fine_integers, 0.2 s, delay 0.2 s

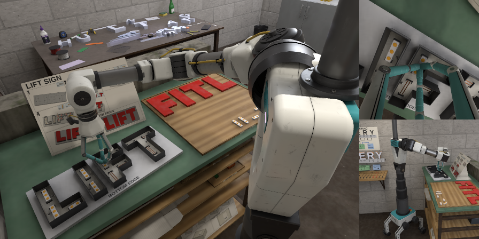R 558 -159 898, 1 0 -100, -54 -84 -1, 0, tips 0 -3 199, 5 4 199, -4 4 199. Base. Camera 98 352 1549, 23 -76 -60, -96 -27 -3
55816,-15941,89820,-30093,8863,-73,0,0,-348,19893,493,381,19887,-439,407,19888,0,0,0

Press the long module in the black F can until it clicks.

55682,-16102,91777,-30112,8864,5,0,0,-955,19805,790,470,19798,-737,397,19804,-36,1,1
